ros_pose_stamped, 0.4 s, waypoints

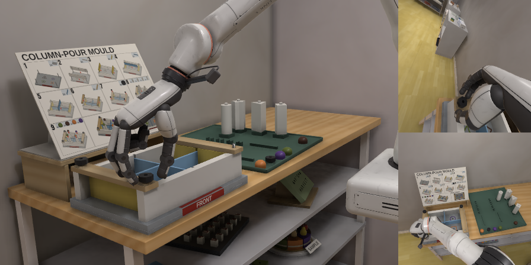R 519 432 129, 1 0 -100, 52 85 0, 42, tips 21 34 176, 34 98 178, 9 98 177, -14 58 93, -30 56 85. Base. Camera -125 1073 426, 60 -77 -23, -79 -61 -4
pose: {position: {x: 0.5185, y: 0.4319, z: 0.1291}, orientation: {x: 0.270, y: 0.963, z: 0.000, w: 0.004}}
gripper: {position: 0.0424}
thumb: {thumb_x: 0.0215, thumb_y: 0.0344, thumb_z: 0.1763}
index: {index_x: 0.0341, index_y: 0.0984, index_z: 0.1779}
middle: {middle_x: 0.0087, middle_y: 0.0977, middle_z: 0.1775}
ring: {ring_x: -0.0143, ring_y: 0.0576, ring_z: 0.0934}
little: {little_x: -0.0304, little_y: 0.0558, little_z: 0.0850}
base: {forward: 0.0000, left: 0.0000, turn_left: 0.000}

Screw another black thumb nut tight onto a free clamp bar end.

pose: {position: {x: 0.5195, y: 0.4329, z: 0.1289}, orientation: {x: 0.177, y: 0.984, z: 0.002, w: -0.001}}
thumb: {thumb_x: 0.0216, thumb_y: 0.0343, thumb_z: 0.1762}
index: {index_x: 0.0343, index_y: 0.0980, index_z: 0.1780}
ring: {ring_x: -0.0144, ring_y: 0.0575, ring_z: 0.0934}
little: {little_x: -0.0299, little_y: 0.0558, little_z: 0.0851}
base: {forward: 0.0001, left: -0.0001, turn_left: 0.000}
